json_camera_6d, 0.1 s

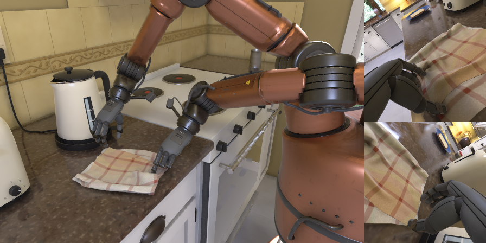R -207 51 784, -6 89 46, -54 36 -77, 44, tips 12 11 104, 18 67 105, 3 67 105, -11 68 102. L -57 116 731, -34 77 54, 42 -39 82, 45, tips 12 0 104, 13 -79 106, 5 -36 62, -8 -34 55. Camera 1353, 0 -90 -43
{"right": {"position": [-0.207, 0.051, 0.784], "rotation": [0.842, 0.293, -0.454, -0.536, 0.356, -0.765], "gripper": 0.044, "thumb": [0.012, 0.011, 0.104], "index": [0.018, 0.067, 0.105], "middle": [0.003, 0.067, 0.105], "ring": [-0.011, 0.068, 0.102]}, "left": {"position": [-0.057, 0.116, 0.731], "rotation": [-0.842, -0.505, 0.188, 0.416, -0.387, 0.823], "gripper": 0.045, "thumb": [0.012, 0.000, 0.104], "index": [0.013, -0.079, 0.106], "middle": [0.005, -0.036, 0.062], "ring": [-0.008, -0.034, 0.055]}}

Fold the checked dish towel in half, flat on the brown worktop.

{"right": {"position": [-0.207, 0.051, 0.784], "rotation": [0.842, 0.293, -0.454, -0.536, 0.356, -0.765], "gripper": 0.044, "thumb": [0.012, 0.010, 0.104], "index": [0.018, 0.067, 0.105], "middle": [0.003, 0.068, 0.105], "ring": [-0.011, 0.068, 0.102]}, "left": {"position": [-0.053, 0.102, 0.720], "rotation": [-0.831, -0.512, 0.220, 0.448, -0.379, 0.810], "gripper": 0.045, "thumb": [0.012, 0.000, 0.104], "index": [0.013, -0.079, 0.106], "middle": [0.006, -0.036, 0.063], "ring": [-0.008, -0.034, 0.055]}}
